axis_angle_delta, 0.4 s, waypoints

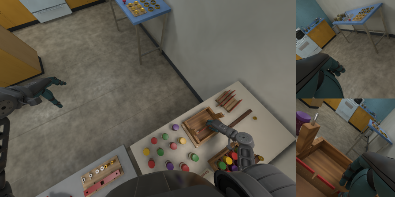R 185 -484 870, 7 0 -100, 91 40 7, 12, tips 15 33 124, 24 60 125, 6 61 125, -10 40 65. L 461 363 1230, 0 0 -100, -100 0 0, 96, tips 15 12 123, 21 -106 124, 4 -106 125, -13 -107 122. Base. Camera 213 -9 1662, 33 -6 -94, -18 -98 0

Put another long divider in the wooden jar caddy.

right position: -0.1 0.0 12.3; gripper: 1.3; thumb: 0.0 0.0 0.0; index: 0.0 0.0 0.0; middle: 0.0 0.0 0.0; ring: 0.0 0.0 0.1
left position: 0.0 0.0 0.0
base: 0.0 0.0 0.0
